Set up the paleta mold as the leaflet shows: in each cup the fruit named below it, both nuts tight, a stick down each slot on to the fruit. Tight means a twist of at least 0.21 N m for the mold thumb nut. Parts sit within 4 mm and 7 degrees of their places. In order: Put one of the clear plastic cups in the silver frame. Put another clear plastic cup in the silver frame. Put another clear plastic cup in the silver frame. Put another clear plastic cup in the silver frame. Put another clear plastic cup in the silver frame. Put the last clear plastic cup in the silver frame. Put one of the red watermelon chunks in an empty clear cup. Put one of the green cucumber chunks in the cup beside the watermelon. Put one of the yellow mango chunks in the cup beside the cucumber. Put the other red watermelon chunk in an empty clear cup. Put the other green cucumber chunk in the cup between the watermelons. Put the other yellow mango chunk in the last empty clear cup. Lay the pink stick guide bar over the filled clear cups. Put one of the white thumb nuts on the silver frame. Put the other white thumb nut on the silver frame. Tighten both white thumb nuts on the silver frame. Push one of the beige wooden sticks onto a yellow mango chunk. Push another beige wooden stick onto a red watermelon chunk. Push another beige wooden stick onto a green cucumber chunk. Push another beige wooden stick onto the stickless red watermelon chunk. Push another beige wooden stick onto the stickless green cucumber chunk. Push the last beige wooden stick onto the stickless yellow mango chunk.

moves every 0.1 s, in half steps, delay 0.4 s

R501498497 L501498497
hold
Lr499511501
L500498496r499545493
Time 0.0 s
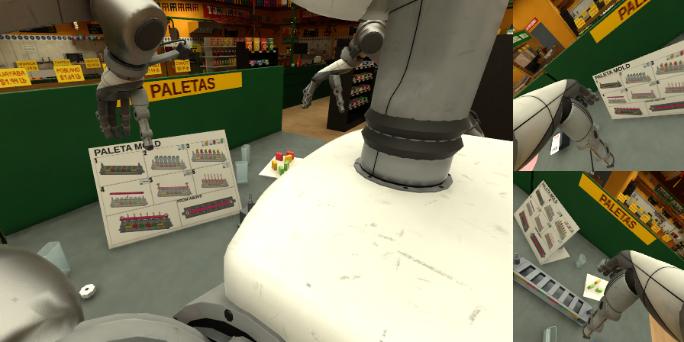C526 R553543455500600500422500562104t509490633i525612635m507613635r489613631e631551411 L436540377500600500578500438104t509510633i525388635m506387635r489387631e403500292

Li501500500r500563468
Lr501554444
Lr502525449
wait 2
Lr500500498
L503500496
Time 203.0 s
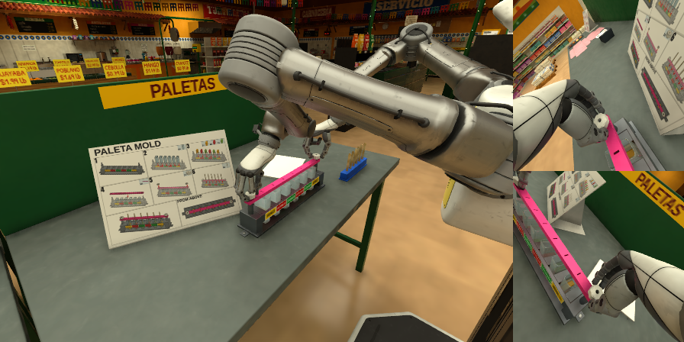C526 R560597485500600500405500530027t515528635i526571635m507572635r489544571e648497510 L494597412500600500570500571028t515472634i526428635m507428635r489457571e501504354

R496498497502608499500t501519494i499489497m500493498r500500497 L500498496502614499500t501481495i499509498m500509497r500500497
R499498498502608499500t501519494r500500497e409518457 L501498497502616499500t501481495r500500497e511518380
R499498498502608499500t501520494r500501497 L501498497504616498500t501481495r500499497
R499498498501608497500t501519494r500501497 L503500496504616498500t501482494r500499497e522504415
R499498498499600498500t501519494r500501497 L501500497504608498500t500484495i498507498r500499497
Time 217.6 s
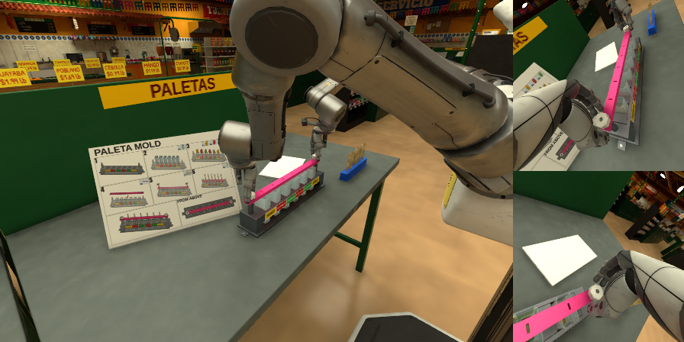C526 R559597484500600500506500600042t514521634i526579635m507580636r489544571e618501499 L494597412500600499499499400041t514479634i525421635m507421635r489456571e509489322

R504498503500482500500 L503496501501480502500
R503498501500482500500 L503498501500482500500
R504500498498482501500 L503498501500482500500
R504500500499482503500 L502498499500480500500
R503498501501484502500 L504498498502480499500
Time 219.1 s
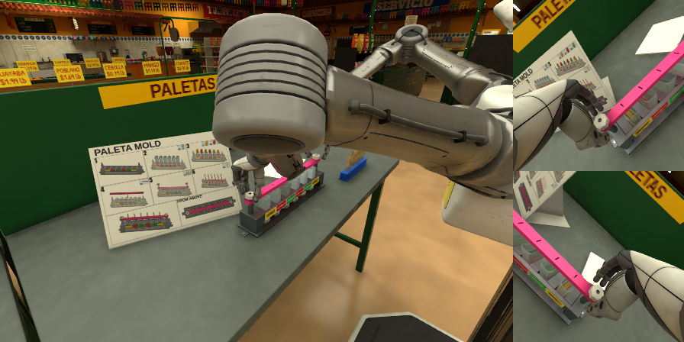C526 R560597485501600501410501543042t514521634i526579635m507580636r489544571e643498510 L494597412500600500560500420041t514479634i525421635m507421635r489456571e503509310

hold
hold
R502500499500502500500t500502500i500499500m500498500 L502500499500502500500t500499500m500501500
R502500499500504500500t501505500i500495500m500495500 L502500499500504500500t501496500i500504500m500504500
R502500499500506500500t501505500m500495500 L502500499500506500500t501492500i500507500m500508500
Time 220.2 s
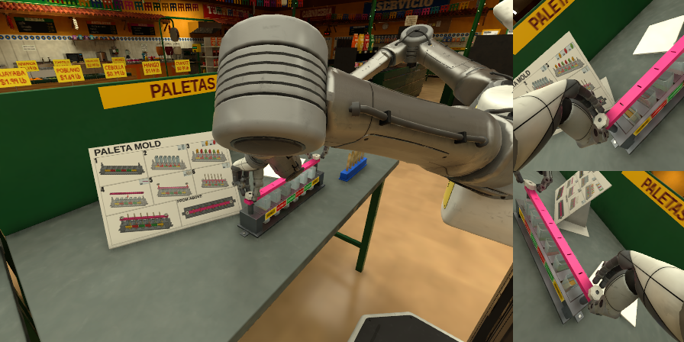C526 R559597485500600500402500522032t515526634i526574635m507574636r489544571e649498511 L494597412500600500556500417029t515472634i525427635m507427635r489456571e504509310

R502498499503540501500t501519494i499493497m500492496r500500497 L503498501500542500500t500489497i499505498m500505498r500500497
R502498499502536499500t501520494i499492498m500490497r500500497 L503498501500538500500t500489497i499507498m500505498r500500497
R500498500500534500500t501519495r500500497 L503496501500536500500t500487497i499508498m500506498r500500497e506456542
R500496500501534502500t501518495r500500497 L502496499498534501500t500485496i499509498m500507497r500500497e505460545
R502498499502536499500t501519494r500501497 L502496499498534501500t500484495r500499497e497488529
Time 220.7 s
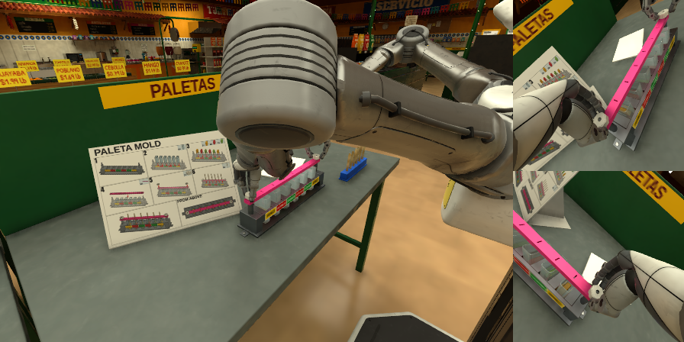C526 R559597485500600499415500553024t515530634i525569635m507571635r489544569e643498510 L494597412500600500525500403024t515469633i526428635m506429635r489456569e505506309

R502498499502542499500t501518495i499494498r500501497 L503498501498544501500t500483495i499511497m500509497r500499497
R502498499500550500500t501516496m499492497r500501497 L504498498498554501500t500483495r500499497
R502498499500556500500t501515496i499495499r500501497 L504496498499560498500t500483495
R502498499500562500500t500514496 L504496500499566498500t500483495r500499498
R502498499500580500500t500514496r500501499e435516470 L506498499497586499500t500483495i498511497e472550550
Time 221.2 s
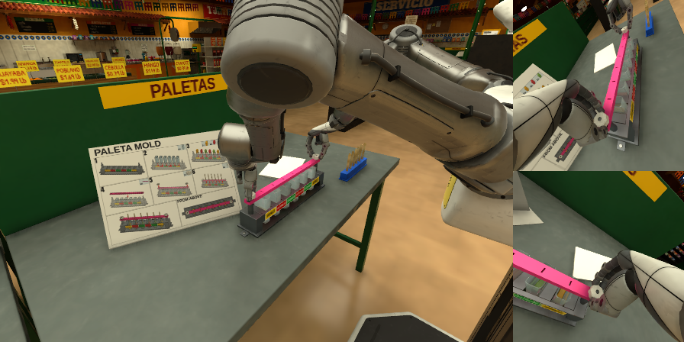C526 R559597485500600500438500578023t515530634i525569635m507570635r489544565e635498507 L494597412500600500492500400023t516468633i525428635m507430634r489456564e506498316

R502500499499598498500t500513497i499496499m500493498r500501499 L505498497497604499500t500483495r500498499
R502500499499606498500t500512497 L505498497499612498500t500483495e474544594
R504498498500608500500t500512497 L505498497499614498500t500483495m500508497
R504500498500608500500t500511497m500493497 L505496497497614499500t500483495e489528606
R504500498500608500500t500510498i500496499 L504496496496614502500t500483495i499509498
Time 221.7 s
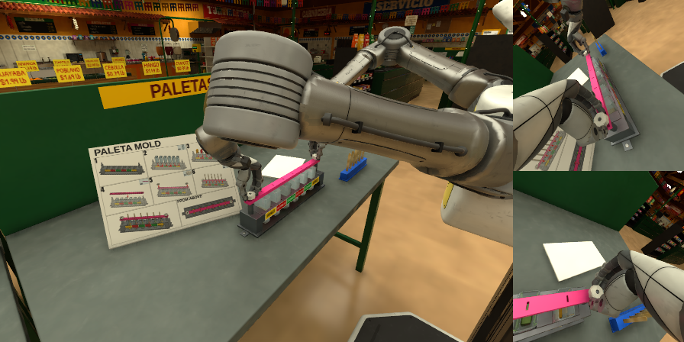C526 R559597485499600500492500600023t515530634i525569635m507570635r489546561e621500501 L494597412499600500435499424022t516468633i525429635m506430635r489454561e500511320

R504500498500608500500t500510498m500494498e478548500 L503498496497614504500t499483495m500507497e503510595
R503500496498610501500t500511498 L502498495496614502500t499484495e508500586
R503500496498608501500t500511497 L502496495496614502500t499485496i500508498m500506498
R501500497498608501500t499510497 L500496496499610503500t499485496i500507498m500505498e506502544
R503500496498608501500t499509498i499497499 L500496496499592503500t499485496i500506498m500504498
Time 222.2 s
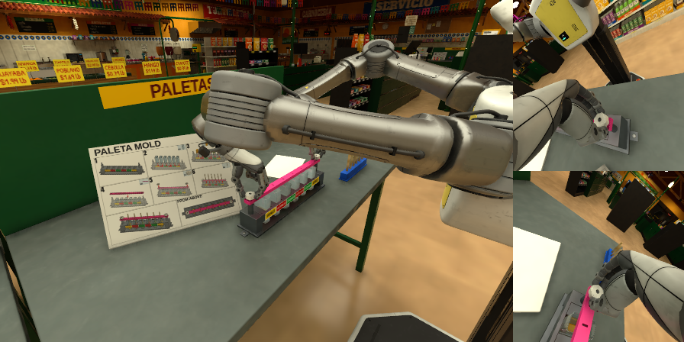C526 R559597485500600501581500559024t515530634i525570635m507571635r489546560e610510497 L494597413500600501402500521022t515469634i525430635m506431635r489453560e496520343

R503500496499608503500t499508498 L500496496497570504500t499485496
R501500497499608503500t499509498e554522540 L500498496499538503500t498486496
R501500497497606504500t499510497 Lt498486497i499505499
R501498497497590504500t500511497i499496499 L498496496501502502500t498486496
R501498497498568501500t500511497 Lt498485496
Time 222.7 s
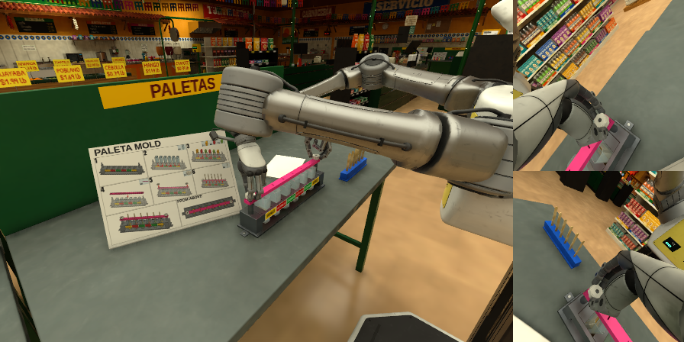C526 R560597485501600501592500461024t515530634i526570635m507571635r489546560e613521503 L494597413501600501467500594023t515470634i526430635m506431635r489453560e497519356

R498498496498538501500t500513497i499495499m499493498 Lt498485496i499506498m500504499
Rt500513496m499493497 Lt498486496m501503499
Rt500513496 Lt498487496i499505498
Rt500513497 Lt498488497
Rt500510498i500497499m500495498 Lt498491498i499504499m500502499
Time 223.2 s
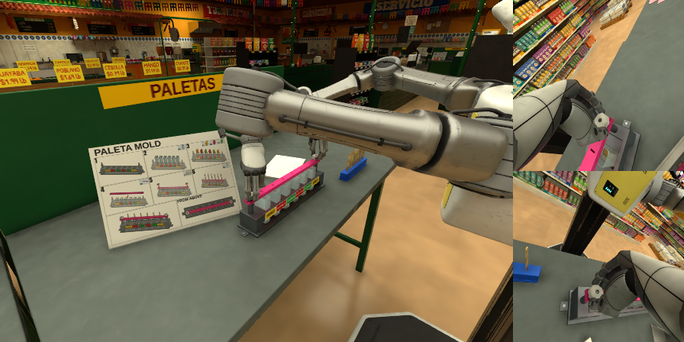C526 R560597485501600501528501404024t515530634i525569635m507571635r489546560e629524513 L494597413501600500484500599023t515470634i526430635m506431634r489453560e497520357

R499498498501496502500t500503500i500499500m500498500 L500496496501496502500t499497500i500501500m500501500
R499498498501494502500t500499500i500501500m500501500 L500496496501494502500t500501500i501500500m499500500
R500498496500490500500 L498498496501490502500i500499500m500499500
R501498497500482500500i500501500m500501500 L498498496501484502500t500500499
R499498498500464500500t500500499i500501500m500501500 L501498497500466500500i500498500m500498500e502498508
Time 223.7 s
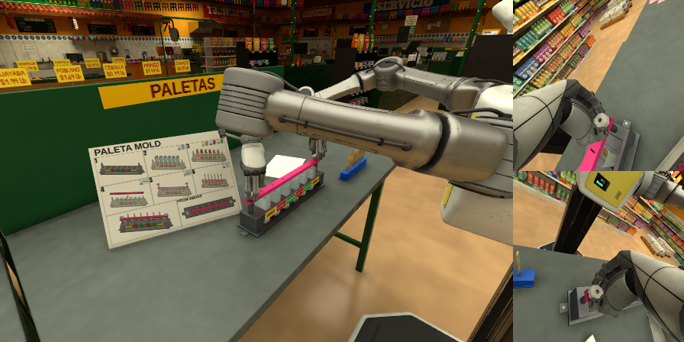C526 R560597485500600500523500403024t515530634i526569635m507571635r489546560e631524513 L494597413501600500484500599024t515470634i525430635m507431635r489453560e497520357

R501498497502442499500t500498500i500503500m500503500 L501498497500442500500t500501500i500496500m500497500
R501500497502414499500t499493500i499508500m500507500r500499503 L501500497500418500500t499505500i500493500m500492500r500501503
R501498497502394499500i500508500m500507500r500499506e422488452 L501500497500402500500t499506500m500492500r500503507e496506475
R503498496502386499500t499496500r500499507 L501498497502394499500t499504500i500496500r500503507
R504496498502384499500r500499506 L501496497503392501500r500502507e493498447
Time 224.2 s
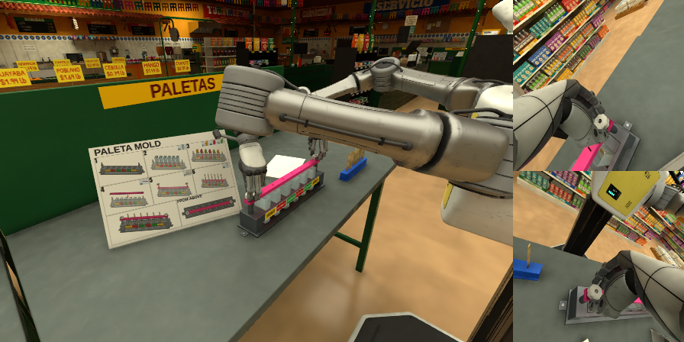C526 R559597485500600500543500410028t515528634i526572635m507572635r489546560e627524512 L494597412500600500463500593029t515473634i526428635m507429635r489453560e497519357

R504496498504386498500r500499505 L501498497502390499500i500499500e498490434
R504496500504386498500r500499504 L504496498502390499500r500500503
R503496501504384498500 L503496501503392501500e505484417
R503496501504384498500r500499501 L503496501503392501500r500500501
R503496501504386498500e511454490 L504496500503392501500e518470417
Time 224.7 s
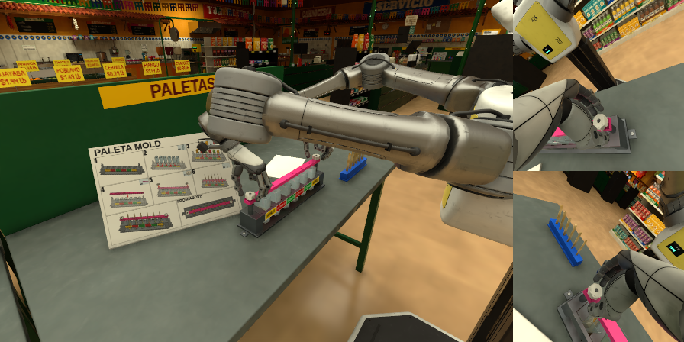C526 R559597484499600499599501486042t514521634i526580635m507579635r489545568e612520502 L494597412499600499403499524041t514479634i526421635m507420635r489456569e496519347

R503498501502388499500 L504498498503392501500
R505496502502398499500 L504496498503404501500e526456444
R505496502502412499500 L504496500503416501500
R503496501502424499500 L504498503504428503500e526434498
R503498501503446501500 L505496502505450502500
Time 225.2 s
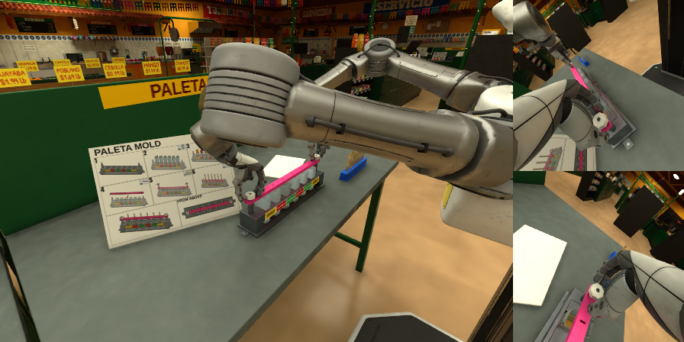C526 R559597484499600500559501581042t514521634i526580635m507580635r489543571e611509497 L494597412499600498429498429042t514479634i526421635m507420635r489456571e499512324

R503498501501466502500 L505494502503466501500
R503498501500472500500 L502498499501472502500e512464523
R503498501500474500500 L504498500501476502500
R502498499500474500500 L511500499502478499500
R502496499500474500500 L506500499502476499500
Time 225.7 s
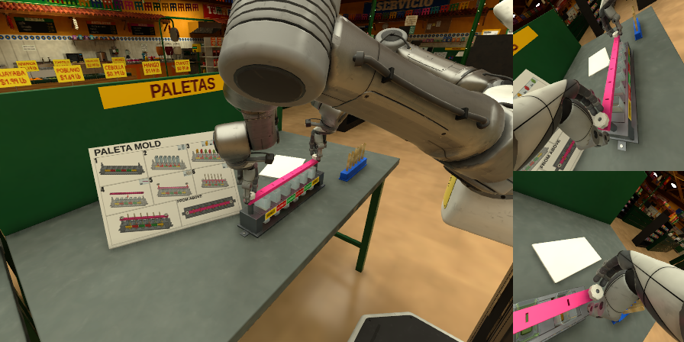C526 R559597484500600500494500600042t514521634i526580635m507580635r489543571e620501501 L494597412500600499487499401042t514479634i526421635m507420635r489456571e506497317

R503496501501474502500 L502498499503474501500
R504498500501472502500 L502496499501474502500
R503500501500448500500e543494519 L503498501501464502500
R503500501498414501500 L503498501501448502500
R505498502498408501500 L503496501503456501500
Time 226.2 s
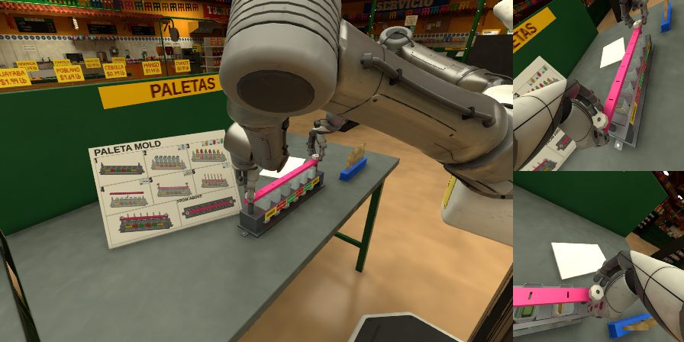C526 R559597484500600500469500595042t514521634i526580635m507580635r489543571e625500503 L494597412501600499511499401042t514479634i526421635m507420635r489456571e506499314

R505496502500422500500e566500525
R503498501499452503500
R500498500499482503500 L501500497500500500500
R502500499
L502498499
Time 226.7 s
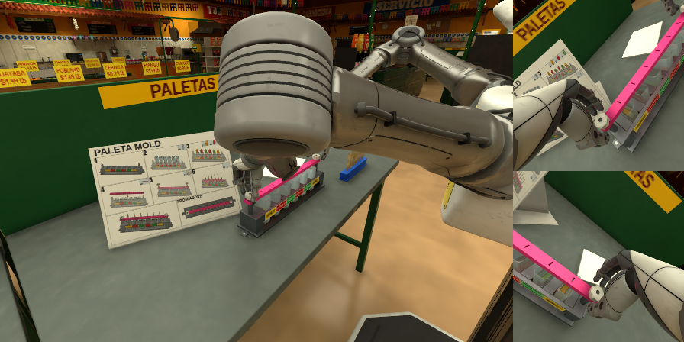C526 R559597484501600501419500558042t514521634i526580635m507580635r489543571e640499509 L494597412500600500545500410042t514479634i526421635m507420635r489456571e504509308

hold
hold
hold
R504500500 L504500500
hold
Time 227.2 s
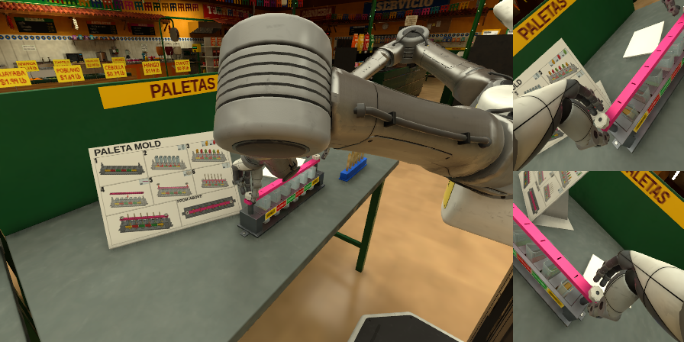C526 R559597484500600501411499546042t514521634i526580635m507580635r489543571e645499510 L494597412500600500545500411042t514479634i526421635m507420635r489456571e504509308

R503498501 L503498501
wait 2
R502500499500502500500t500502500i500498500m500498500 L502498499500502500500t500498500i500501500m500502500
R502500499500504500500t501505500i500494500m500494500 L502500499500504500500t501494500i500505500m500505500
R504500498500506500500t501509500i500491500m500491500 L503500501500506500500t501491500i500508500m500508500
R504498500500506500500t502511500i500490500m500489500 L504498500500506500500t502489500i500510500m500510500
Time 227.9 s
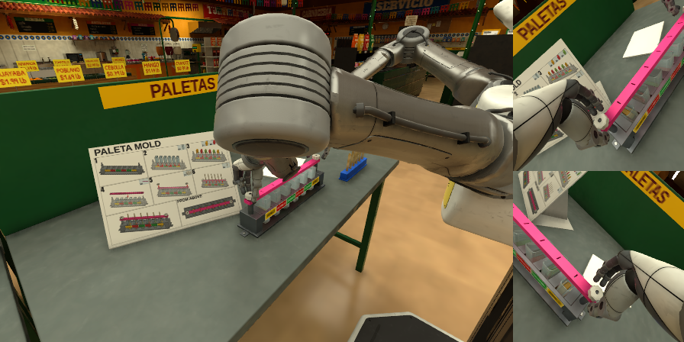C526 R559597485500600501411500546042t514521634i526580635m507580635r489543571e645499511 L494597412500600500545500411042t514479634i526421635m507420635r489456571e504509308

R503498501500508500500t502510500i500495500m500495500 L504496498500510500500t501496500i500505500m500504500
R502498499500516500500t500498500i500495500m500500499 L502498499500516500500t500494498i500500499m500500499r500500499
R502500499500536500500t500505498i499497499m500496498 L503500501500534500500t501484495i499505498m500506497r500500497
R502500499500552500500t502517494i498492497m499489496r500501498e451500482 L502498499500552500500t502473490i498511496m499511495e503472519
R502500499500554500500t503529490i498488495m499484494r500500497 L502496499500556500500t502473490m499512495r500500497e505464531
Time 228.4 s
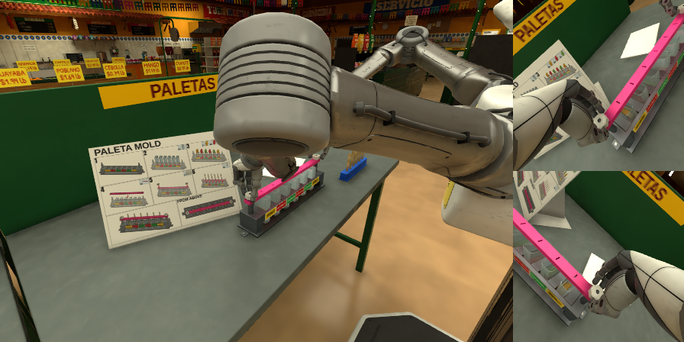C526 R560597485500600500413500549027t515528634i526571635m507571635r489543571e644499510 L494597412500600500541500409027t515471634i526428635m507428635r489456571e504509308

R503498501500550500500t503530489i498486495m499484493r500500497 L500496500500550500500t502473490i498514496m499514495r500500497e502466539
R503498501500546500500t503529490i498487496m500484494r500500497 L499496503498544501500t502474490m500514495r500500497e495490530
R503498501502552499500t503529490r500500497 L499496503498548501500t502474491r500500497e484528513
R502498499502564499500t503529489r500500497 L501496502498556501500t502473490r500499497
R502498499500576500500t503529489r500501497 L503496501500560500500t502473490i498513496r500499497
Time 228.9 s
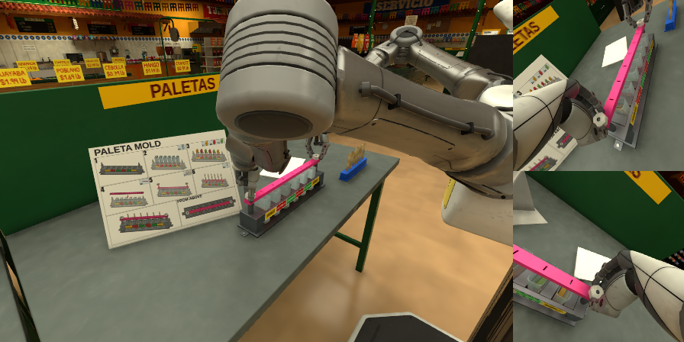C526 R559597485500600500435500576023t515531634i525568635m506570635r489544569e636499508 L494598412500600500507500400023t516468633i525429634m506429634r489456568e505503311

R503498501500580500500t503529489r500501497 L503496501500558500500t502473490r500499497
R504500500499576498500t502529489r500501497 L504496503499554498500t502473490r500499498
R504500498500570500500t502529489r500501497e458520479 L504496503499550498500t502473490r500499498
R504498498500562500500t502529490 L504496503500550500500t502473490r500499499
R504498498500554500500t502528490m499483493r500501499 L503496501500552500500t502472490r500499499e486518547
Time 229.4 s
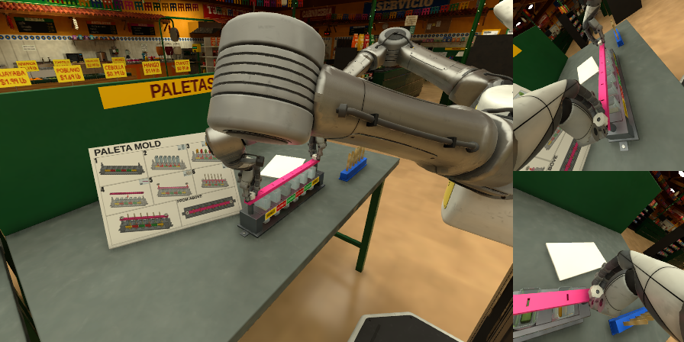C526 R559597485499600500487500599022t515531634i526568635m507570635r489544565e623501502 L494597412499600500459500409022t516468633i525430634m506429634r489456563e502509314

R504500498498550501500t502528490r500501499 L504496503499552498500t502473490
R504498498498550501500t502528489i498486495 L504496503497550499500t501473490
R504498498500550500500t502528489 L504496500498550501500t501472490
R504500498500550500500t502528489 L504496500500552500500t501472490
R504498498498550501500t502528490 L504496500500552500500t501472490e493510557
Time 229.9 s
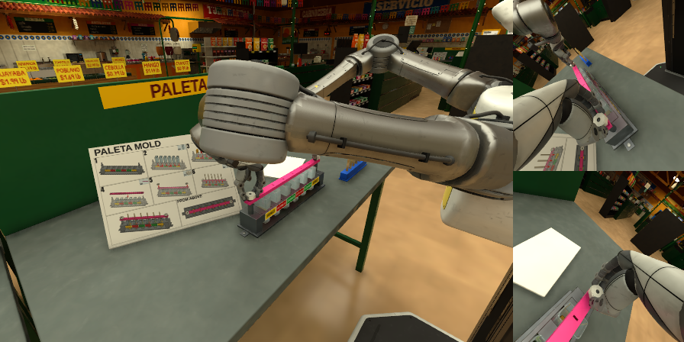C526 R559597485500600501549499587022t515532634i526568635m508571636r489546561e613506497 L494597412500600501421500439022t515468633i525430634m506429634r489454560e498516322

R504498498498550501500t502528490 L505496502498552501500t501472490
R504498498498548501500t502528490i497487496e487506491 L505496502498552501500t501472490
R504498498498548501500t502528490 L506496499498552501500t501472490m500512495
R504498498501550502500t502529490 L504496496498552501500t501472490
R504498498501550502500t502529489 L504496496498552501500t501473490m500510496
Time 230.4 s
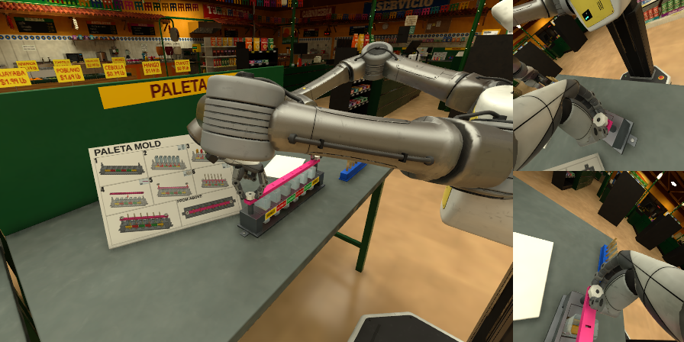C526 R559597485500600501584499554022t515531634i526568635m508571636r489546560e609512497 L494598412500600501402501482022t515469634i525430635m506430634r489454560e496519334

R504498498498550501500t503529489 L503496496498542501500t501473490
R503498496498552501500t503529489e505518509 L503496496498522501500t500473490m500509496
R503498496501552502500t503529489 Lt500473490
R501498497501550502500t503529489 Lt500473490i499515495
R501498497498540501500t503529489 Lt500473490
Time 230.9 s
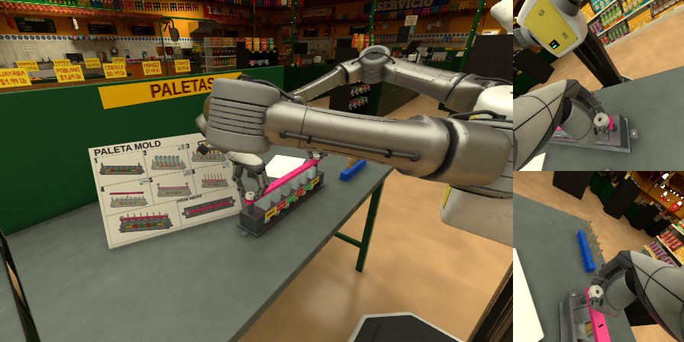C526 R560597485500600501599500511022t515531634i526568635m508570636r489546560e609515498 L494598413500600501404500529021t516468634i525429635m506432634r489454560e495522345

R501498497498522501500t503529489 Lt500473490
Rt503529489i497488496m498482492 Lt500473490
Rt503529489 Lt500473490
Rt503529489 Lt499473490
R500498496501510502500t503529489 L501496493500510500500t499473490
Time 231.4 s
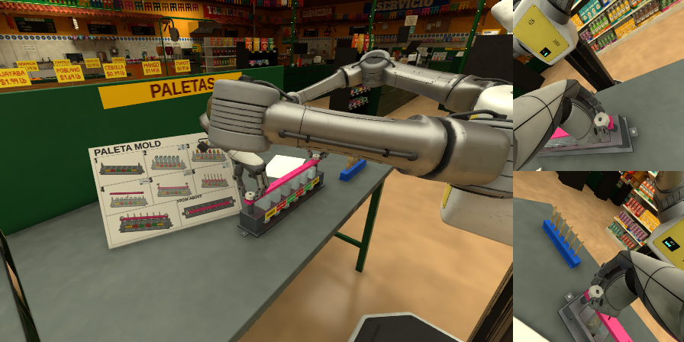C526 R560597485500600500594500467022t515531634i527567635m508571636r489546560e612518501 L494598413500600500407500538021t516468633i525429635m506433634r489454560e495522347

R500498496501524502500t503529489 L501496493500524500500t499473490e501502524
R503498496500536500500t503529490 L502496495498538501500t499473490
R503498496500544500500t503529489m498482492 L502496495498544501500t499473490
R501498497499548503500t503529489i496489496 L501496493498546501500t499473490m501508496
R500498496499548503500t504529489 L501496493498548501500t499473490e504504529
